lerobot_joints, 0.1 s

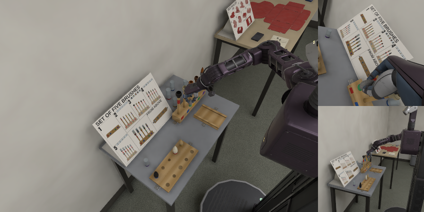R joints 61 58 -80 115 46 -52 41, 483 -158 215, 0 0 -100, 90 43 0, 4, tips 12 27 105, 13 50 105, 5 38 53, -8 35 48, -18 35 43. Torso joints 774. Base. Camera 182 496 1058, 39 -50 -77, -84 -54 -7
{"j1.pos": 60.7, "j2.pos": 58.1, "j3.pos": -80.3, "j4.pos": 114.5, "j5.pos": 46.4, "j6.pos": -52.0, "j7.pos": 40.7, "grip.pos": 5, "thumb_x.pos": 12.3, "thumb_y.pos": 27.4, "thumb_z.pos": 104.5, "index_x.pos": 13.1, "index_y.pos": 50.0, "index_z.pos": 105.4, "middle_x.pos": 5.3, "middle_y.pos": 38.1, "middle_z.pos": 52.6, "ring_x.pos": -8.3, "ring_y.pos": 35.0, "ring_z.pos": 47.6, "little_x.pos": -18.2, "little_y.pos": 34.6, "little_z.pos": 42.8, "t1.pos": 774.4, "forward.pos": 0.0, "left.pos": 0.0, "turn_left.pos": 0.0}

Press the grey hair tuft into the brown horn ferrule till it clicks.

{"j1.pos": 63.6, "j2.pos": 64.6, "j3.pos": -79.6, "j4.pos": 110.1, "j5.pos": 58.2, "j6.pos": -47.2, "j7.pos": 28.1, "grip.pos": 0, "thumb_x.pos": 13.5, "thumb_y.pos": 40.5, "thumb_z.pos": 100.3, "index_x.pos": 14.8, "index_y.pos": 38.0, "index_z.pos": 101.4, "middle_x.pos": 5.3, "middle_y.pos": 38.1, "middle_z.pos": 52.5, "ring_x.pos": -8.4, "ring_y.pos": 35.1, "ring_z.pos": 47.5, "little_x.pos": -17.9, "little_y.pos": 34.7, "little_z.pos": 42.6, "t1.pos": 774.4, "forward.pos": 0.1, "left.pos": 0.0, "turn_left.pos": 0.0}
